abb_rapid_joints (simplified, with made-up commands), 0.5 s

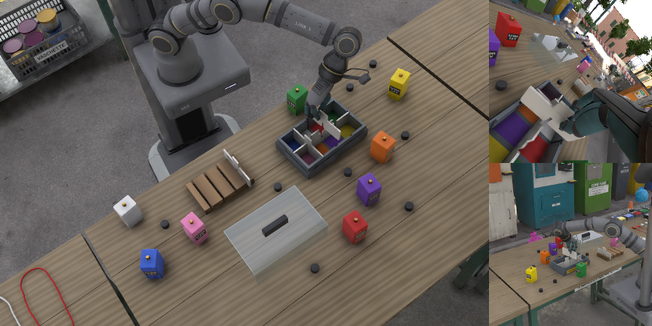R joints -44 46 -6 57 -27 95 120, 487 239 112, 0 0 -100, 18 -98 0, 0, tips 13 32 105, 21 44 106, 6 45 105. Torso joints 521. Base. Camera 1204 -217 1285, -50 16 -85, 46 88 -10
MoveAbsJ [-43.9,46.2,-6.3,57.5,-27.5,95.1,120.3], v10, fine, tool0;
g_MoveTo 0.0;
Set_thumb [12.6,31.8,104.8];
Set_index [20.7,43.6,105.9];
Set_middle [5.8,44.7,105.4];
Set_torso [521.5];
Set_base [0.0,0.0,0.0];

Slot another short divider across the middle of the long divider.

MoveAbsJ [-43.8,47.8,-6.4,56.1,-27.2,95.9,120.6], v20, fine, tool0;
Set_thumb [13.7,41.5,101.9];
Set_index [19.1,38.3,104.0];
Set_middle [5.2,40.1,103.3];
